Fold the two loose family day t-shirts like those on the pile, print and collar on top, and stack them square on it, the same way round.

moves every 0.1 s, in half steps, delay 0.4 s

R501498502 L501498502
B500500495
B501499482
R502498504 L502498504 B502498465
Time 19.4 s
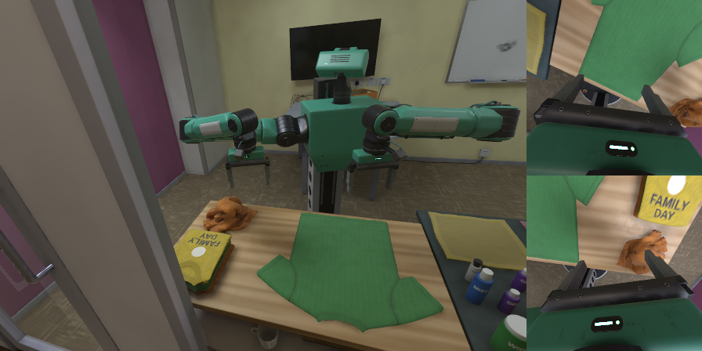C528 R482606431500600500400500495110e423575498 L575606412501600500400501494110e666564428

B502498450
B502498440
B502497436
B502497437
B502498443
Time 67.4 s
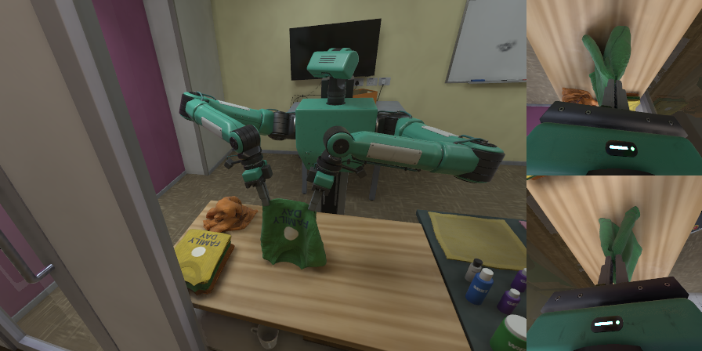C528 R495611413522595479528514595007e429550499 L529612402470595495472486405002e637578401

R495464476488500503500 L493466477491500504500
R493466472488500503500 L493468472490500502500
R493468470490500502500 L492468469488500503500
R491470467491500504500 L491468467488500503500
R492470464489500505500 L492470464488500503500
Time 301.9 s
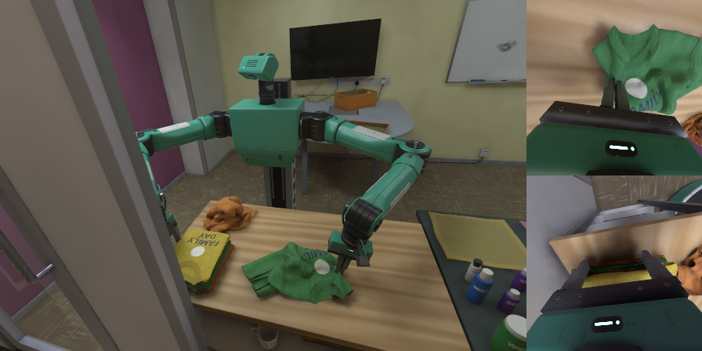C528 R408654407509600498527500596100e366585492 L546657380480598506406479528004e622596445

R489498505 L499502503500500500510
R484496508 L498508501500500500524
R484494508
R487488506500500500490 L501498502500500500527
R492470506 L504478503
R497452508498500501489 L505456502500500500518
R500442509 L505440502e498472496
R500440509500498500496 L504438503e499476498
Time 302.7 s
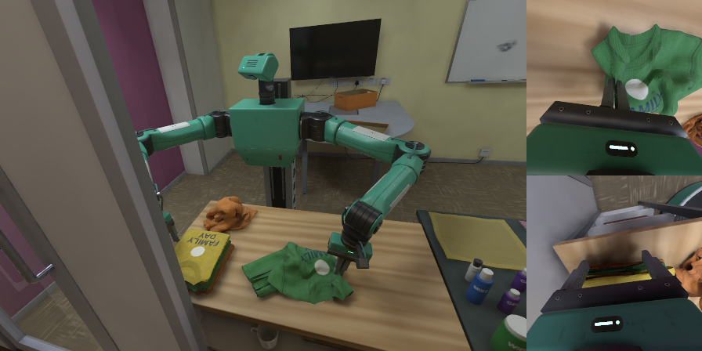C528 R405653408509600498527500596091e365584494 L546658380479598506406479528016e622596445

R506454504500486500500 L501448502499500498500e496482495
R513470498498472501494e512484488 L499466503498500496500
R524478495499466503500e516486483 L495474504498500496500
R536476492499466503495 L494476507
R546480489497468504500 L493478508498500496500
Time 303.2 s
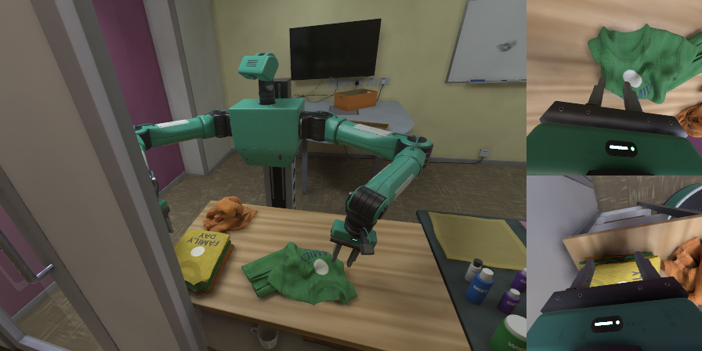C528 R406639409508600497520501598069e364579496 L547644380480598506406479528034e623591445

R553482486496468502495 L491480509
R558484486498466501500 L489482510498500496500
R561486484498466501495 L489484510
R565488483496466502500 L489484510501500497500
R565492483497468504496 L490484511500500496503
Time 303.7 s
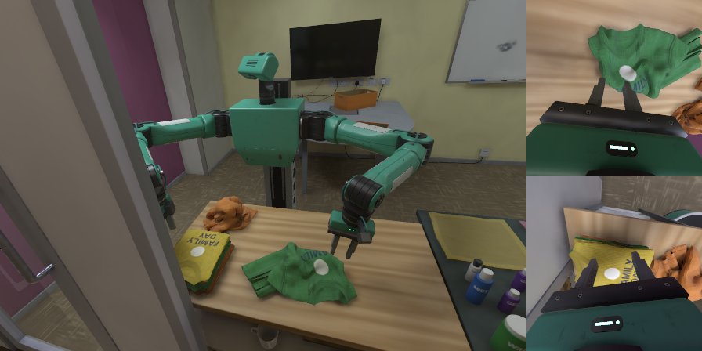C528 R416634406507600498492503600060e369575490 L546639381483598505406482528034e622588444

R561494484499468503500 L490484511
R558494486498466501497 L489484510499500498500
R553496486498466501500 L489484510
R551498487499466503500 L489484510
R551498487499466503500 L491486509
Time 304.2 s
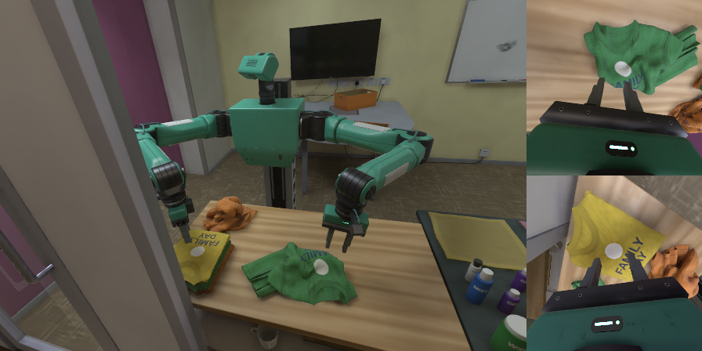C528 R433632401505600499460503592051e380575480 L543635383486599504405485528037e620586443

R550498485498466501495 L491486509
R550500483498466501500e551500472 L489484510501500502500
R550502483499466503500 L487484510
R551500482499466503500 L489486510
R554500483499466503496 L489486510501500502500
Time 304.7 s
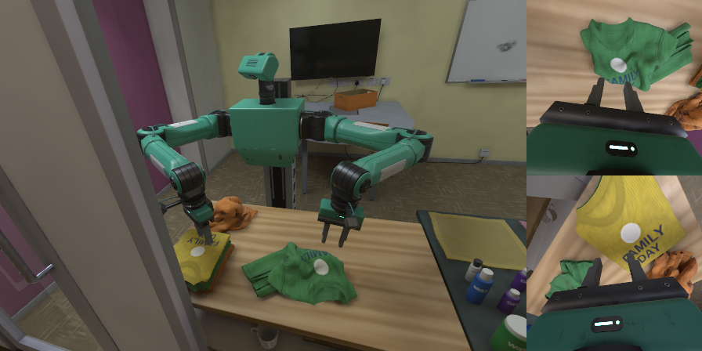C528 R448631396504600499433503574043e392575473 L541631385486599504405486528037e620585443

R553504482499466503500 L489488510
R553506482498466501500 L489488510499500503500
R553506482498468501500 L488488508
R550506483499470503500 L489488510
R529504491499480503500
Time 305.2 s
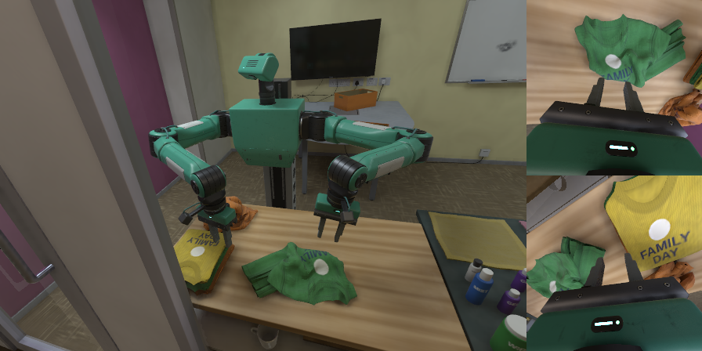C528 R464633390501600500411501545039e407576466 L537628387484599505405484528037e619584442

R508500498498494501497 L495496504
hold
R497496504499500498500
hold
hold
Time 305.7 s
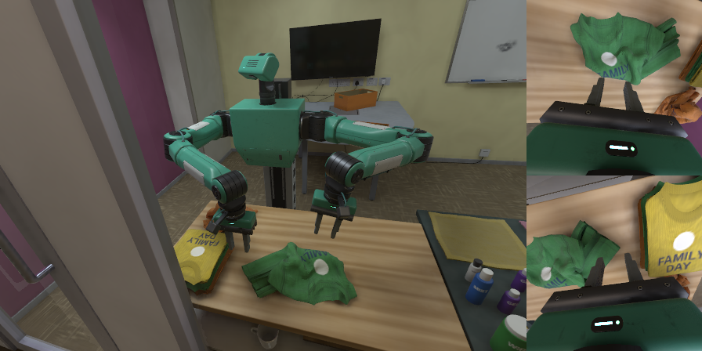C528 R473634386499600500404499529036e418578462 L536626388484599504406483528037e619584442

hold
hold
L499498503
R497498504
R495498503 L497498504 B500501500
R493498503 L493498503 B500502500
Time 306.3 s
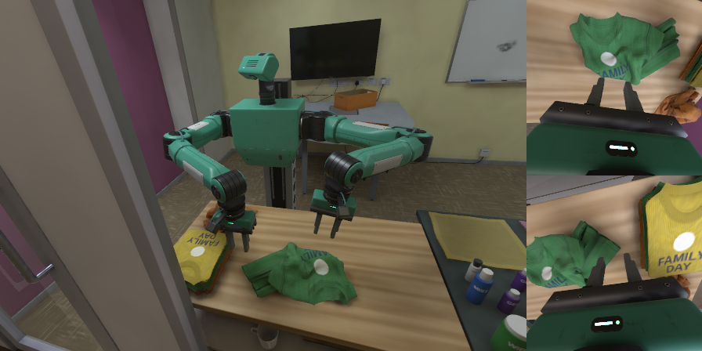C528 R472634386500600500404500529036e418578462 L536626388484599504406483528037e619584442

R494498505 L491498504 B500504500
R492498506 L491498504 B500505500
R489498505 L492498506 B500505500
R487498506 L487498506 B500505500
R486498507 L484496508 B500506500
R484498508 L484496508 B500508500
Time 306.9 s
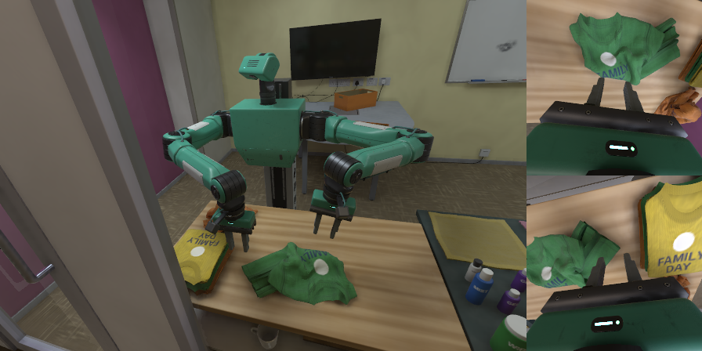C528 R472634386500600500404500529036e418577462 L536626388484599504406483528037e619584441

R484498508 L484498508 B500509500
R484498508 L484498508 B500509500
R480498509 L481498507 B500510500
R476498509 L477496508 B500511500
R477498508 L476498509 B500511500
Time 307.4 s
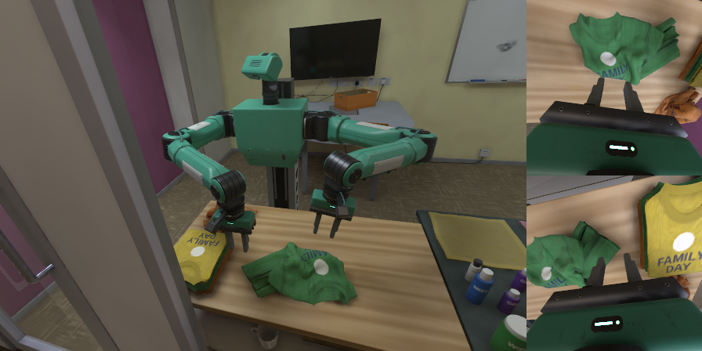C528 R472634386500600499404500529036e417577462 L536626388484599504406483528037e621584439

R477498508 L476498509 B500511500
R474498510 L476498511 B501512500
R472498511 L475498512 B501514500
R474498510 L472498511 B500514501
R474498510 L472498511 B500514501
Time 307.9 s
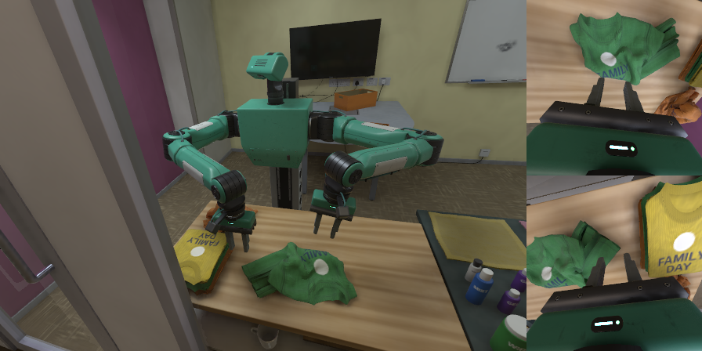C528 R472634386500600499404500529036e418577463 L535626388484599504405483528037e623583435

R471496514 L472496511 B500515500
R468498513 L468498511 B500516500
R468498511 L470498512 B500516500
R470498512 L470498512 B500516500
R468498513 L468498513 B500516500
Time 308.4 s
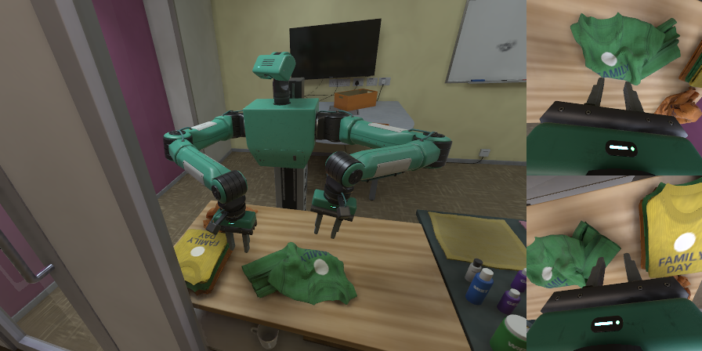C528 R473634386500600499404500528036e418577463 L536626388484599504405483528037e626583430

R468498513 L468498513e472494487 B500516500
R466498512 L466496512e475492490 B500517500
R467498514e479498512 L466496512501500502500 B500517500
R468498513 L468498513 B500517501
R468496513 L468498513 B501517501
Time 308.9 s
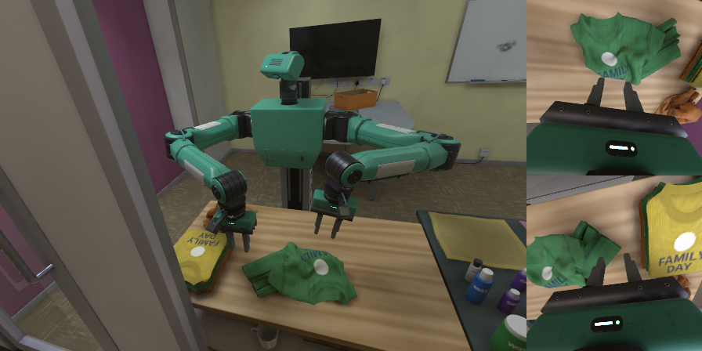C528 R473634386500600499404500529036e420577464 L536627388484599504405483528037e629583425

R467500514 L467500514 B501517500
R468498511 L466498512 B500517500
R466498512 L466498512 B500517500
R468498513 L468496513 B500517500
R468498513 L468498513 B500517500
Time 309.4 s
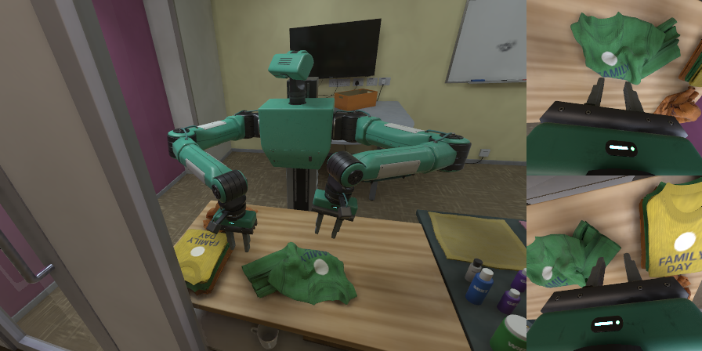C528 R473634386500600499404500528036e422576465 L536626388483598505406483528037e632581419

R470498512 L468498511 B500517500
R468498511 L469498510 B500516500
R470498512 L470498512 B500516501
R470498512 L470498512 B500516501
R472498511 L472498511 B500515500
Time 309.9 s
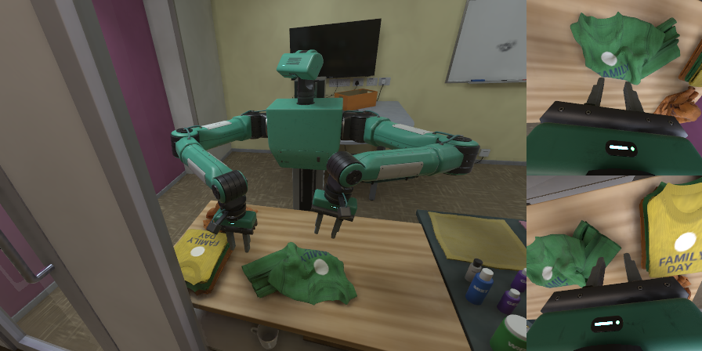C528 R473634386500600499404500528036e425577466 L536626388483598505406483528037e634581414

R472498511 L474498510 B500515500
R472498511 L472498511 B501514500
R476498509 L474498510 B501514500
R476498509 L476498509 B500513500
R478498510 L477498508 B500513500
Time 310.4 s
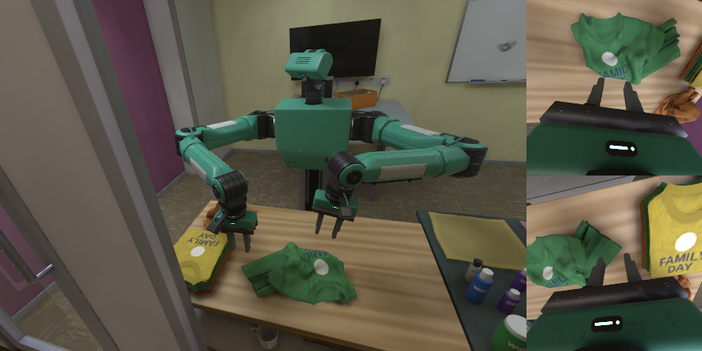C528 R473634386500600499404500528036e428577468 L537626388483598505405483527037e636581410

R478496510 L480496509 B500512500
R477498508 L480498509 B500511500
R481500507 L479500508 B500510500
R482498509 L481498507 B500510500
R484498508 L486498507 B500509500
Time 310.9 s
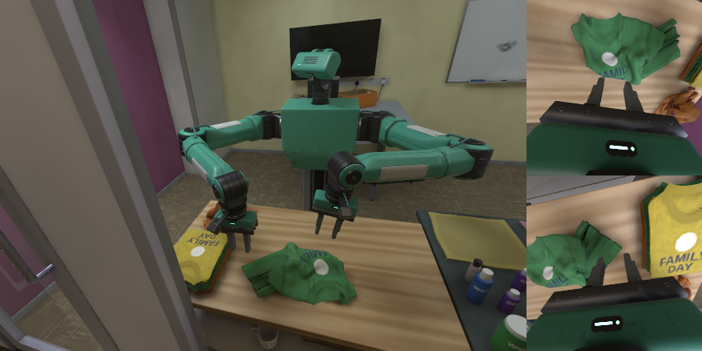C528 R473634386500600499404500528036e431577469 L537626388483598505405483528037e637581407

R486498507 L486498509 B500508500
R487498506 L487498506 B500508501
R489498505 L487498506 B500507500
R491498504e499494503 L491498504 B500506500
R491498504e502492499 L491498504 B500505500
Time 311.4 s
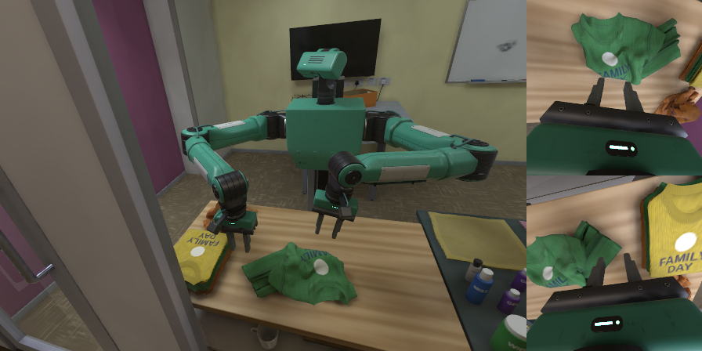C528 R473634386500600500404500528036e433577471 L537626388483598505405483528037e637581405

R494496505e500502500 L494498505 B500504500
R495496504e501506497 L495498504 B500503500
hold
R499500503 L499498503
B500501500
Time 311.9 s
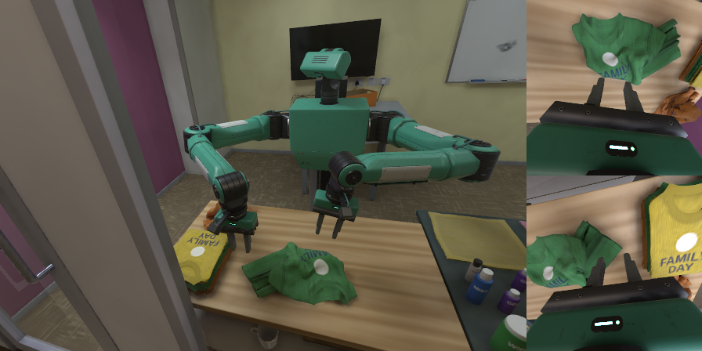C528 R474634386500600500404500528036e435577471 L537626388483598505405483528037e638581404

hold
hold
hold
hold
R494494516499500498500 L474510492494510501500
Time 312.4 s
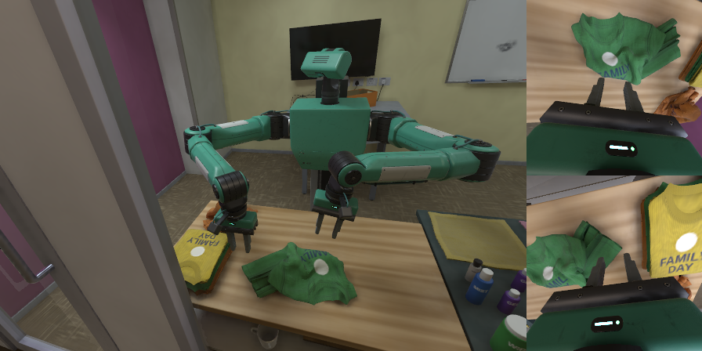C528 R474634386500600500404500528036e435577471 L537626388483598505405483528037e638581404

R489490532497500495500 L449522480487522502500
R483488539498500492500 L436528477487526502500
R482488537499500494500 L438528476486524502500
R486486535497500495500 L440528475486524502500
R487486537497500495500 L440526475486524502500
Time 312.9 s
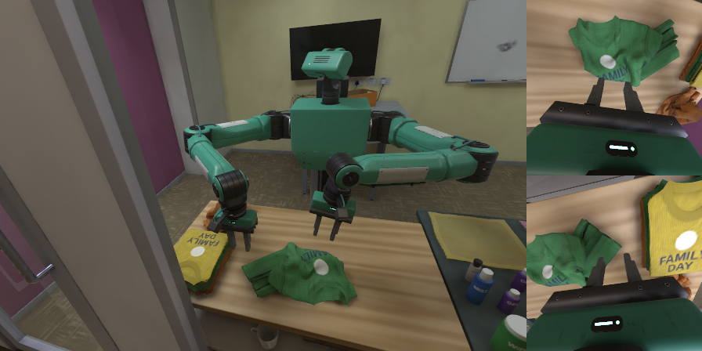C528 R473633389502600499404502528036e432577475 L532629386483599502408484536037e632582403

R485488538499500494500 L441526477486526502500
R484488536499500494500 L441526477486526502500
R486488535499500494500 L440526475486524502500
R488488536499500494500 L440526475484524503500
R487488537499500494500 L440526475484524503500
